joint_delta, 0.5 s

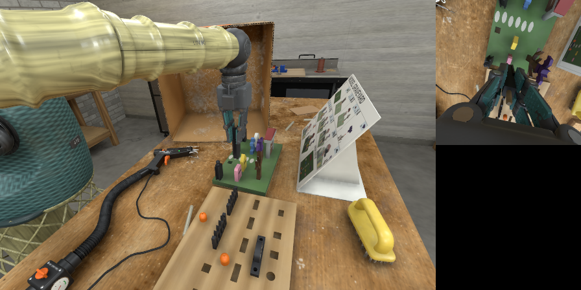R joints 119 37 67 97 -68 -83 -9, 764 -140 190, 0 -1 -100, 89 -46 0, 15. Torso joints 588. Base. Camera 706 -678 479, 0 86 -51, 100 -5 -8

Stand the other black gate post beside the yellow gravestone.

R498438517497521516562493 B500500500
